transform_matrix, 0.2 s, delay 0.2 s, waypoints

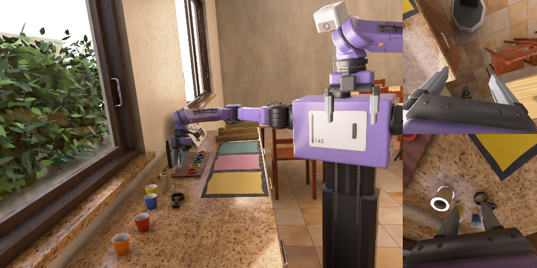R 378 -597 139, 23 -4 -97, 7 100 -3, 50. L 411 107 375, 0 0 -100, 0 100 0, 94. Base. Camera 1218 272 543, -74 -63 -23, -63 77 -10
right matrix: -0.970 0.075 0.232 0.378 0.067 0.997 -0.042 -0.597 -0.234 -0.026 -0.972 0.139; gripper: 0.050
left matrix: -1.000 -0.002 0.001 0.411 -0.002 1.000 0.000 0.107 -0.001 0.000 -1.000 0.375; gripper: 0.094
base: 0.000 0.000 0.000

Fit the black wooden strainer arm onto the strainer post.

right matrix: -0.966 -0.222 0.134 0.431 -0.223 0.975 0.008 -0.567 -0.133 -0.022 -0.991 0.129
left matrix: -1.000 -0.002 0.000 0.411 -0.002 1.000 0.000 0.107 0.000 0.000 -1.000 0.375
base: 0.000 0.000 -0.001
